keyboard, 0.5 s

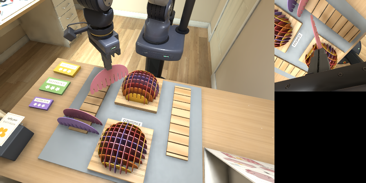R -96 356 382, -1 100 0, -62 0 79, 1. Base. Camera 1441, 2 80 60, 100 -2 0

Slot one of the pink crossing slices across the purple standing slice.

> d84 r12 w47 q31 x1
